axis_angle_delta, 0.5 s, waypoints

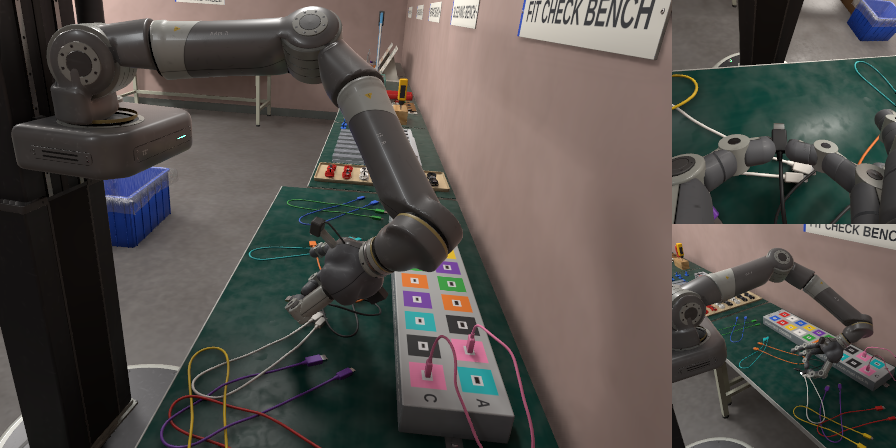R 480 -78 820, -70 28 -66, 20 96 20, 9, tips 0 -21 159, 30 99 174, 0 11 160, -30 108 170. Base. Camera 688 -799 1280, -20 90 -39, 97 24 6

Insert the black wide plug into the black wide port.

position: 8.2 0.3 6.9; rotation: 0.05 -1.00 0.05 35.6; gripper: 0.0; thumb: 0.0 1.8 -1.1; index: 0.0 -0.3 0.1; middle: 0.0 -2.6 -1.8; ring: 0.0 -0.6 0.3
base: 0.0 0.0 0.0
